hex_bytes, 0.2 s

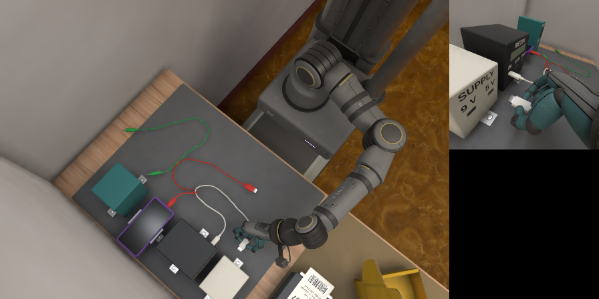R 65 1112 77, -34 85 -41, -77 0 64, 6, tips 15 25 90, 15 49 92, 6 38 53. Base. Camera 1158, 1 96 30, 100 -1 0

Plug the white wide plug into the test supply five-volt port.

800800800800800800FFF800800800800800800800800800800800800
